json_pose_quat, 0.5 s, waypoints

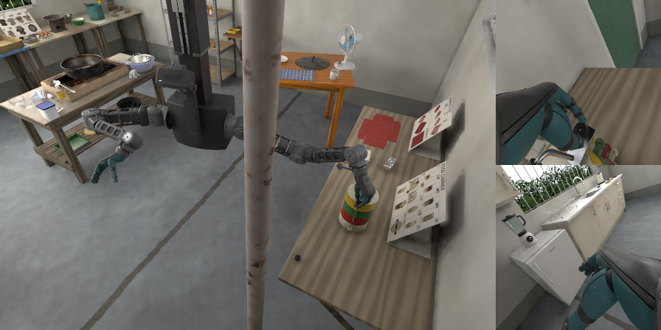R 504 -286 297, 81 17 -55, 13 -98 -12, 96, tips 15 -12 123, 21 106 124, 4 106 125, -13 107 122. L 296 850 239, 0 0 -100, -75 -66 0, 8, tips 6 -30 125, 24 -62 126, 7 -44 70, -10 -41 62. Base. Camera 1248 593 1219, -72 -19 -66, -25 97 -1
{"right": {"position": [0.504, -0.286, 0.297], "rotation": [0.084, -0.881, -0.027, -0.464], "gripper": 0.096, "thumb": [0.015, -0.012, 0.123], "index": [0.021, 0.106, 0.124], "middle": [0.004, 0.106, 0.125], "ring": [-0.013, 0.107, 0.122]}, "left": {"position": [0.296, 0.850, 0.239], "rotation": [0.002, -0.911, 0.412, 0.002], "gripper": 0.008, "thumb": [0.006, -0.030, 0.125], "index": [0.024, -0.062, 0.126], "middle": [0.007, -0.044, 0.070], "ring": [-0.010, -0.041, 0.062]}, "base": [0.000, 0.000, 0.000]}

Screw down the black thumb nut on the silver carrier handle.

{"left": {"position": [0.296, 0.851, 0.239], "gripper": 0.005, "thumb": [-0.002, -0.032, 0.125], "index": [0.032, -0.061, 0.126], "middle": [0.007, -0.045, 0.069], "ring": [-0.010, -0.041, 0.063]}}
